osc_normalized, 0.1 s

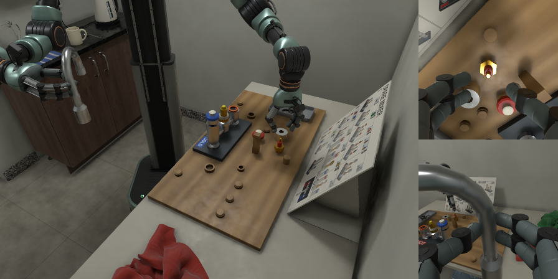R 605 -31 368, 14 97 -17, 99 -15 0, 13, tips 0 -15 144, 12 15 145, -12 14 145. L 446 537 124, 0 0 -100, 31 -95 0, 41, tips 0 30 146, 12 -28 147, -12 -28 146. Base. Camera 1230 348 717, -77 -5 -64, -4 100 -3

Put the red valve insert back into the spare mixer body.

[0.000, 0.000, 0.000, 0.000, 0.000, 0.000, 1.00, 0.000, 0.000, 0.000, 0.000, 0.000, 0.000, 0.000, 0.000, 0.000, 0.000, 0.001, -0.079, 0.000, 0.000, 0.000, 0.34, 0.000, 0.000, 0.000, 0.000, 0.000, 0.000, 0.000, 0.000, 0.000, 0.000, 0.000, 0.000]
